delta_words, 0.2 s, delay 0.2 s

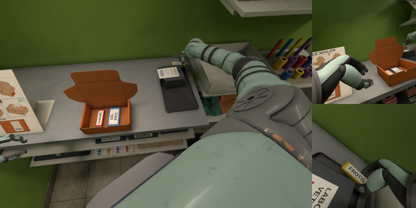R 162 583 685, -8 100 1, 3 -1 100, 25, tips 13 21 104, 18 58 105, 3 58 105. L -448 474 138, 58 71 41, 19 37 -91, 22, tips 13 -22 105, 18 -56 105, 4 -57 105. Base. Head -35 56. Camera 1525, 0 84 55, 100 -1 0

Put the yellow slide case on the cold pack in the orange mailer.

R up 47 away 2 tipaway 0 close 15t502519494i499487496m500494498 L right 0 close 1t500500500m500500500 B500500500
